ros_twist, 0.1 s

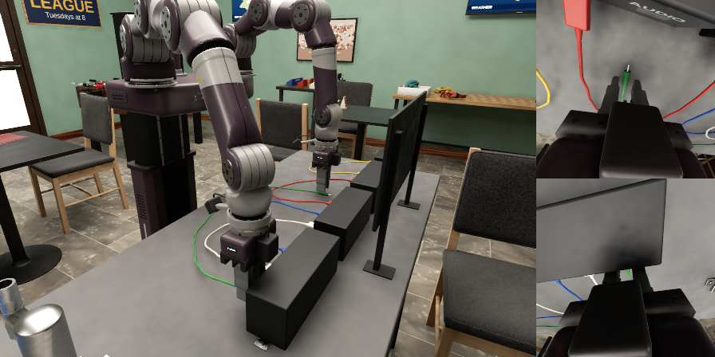R 512 -409 48, 0 0 -100, 0 -100 0, 25. L 436 113 32, 1 0 -100, 7 -100 0, 25. Base. Camera 767 -782 439, -47 80 -38, 86 51 1

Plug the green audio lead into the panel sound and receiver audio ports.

right_twist: {linear: {x: 0.000, y: 0.000, z: 0.000}, angular: {x: 0.00, y: 0.00, z: 0.00}}
right_gripper: {position: 0.025}
left_twist: {linear: {x: 0.000, y: -0.005, z: -0.046}, angular: {x: 0.00, y: 0.00, z: 0.00}}
left_gripper: {position: 0.025}
cmd_vel: {linear: {x: 0.000, y: 0.000}, angular: {z: 0.00}}
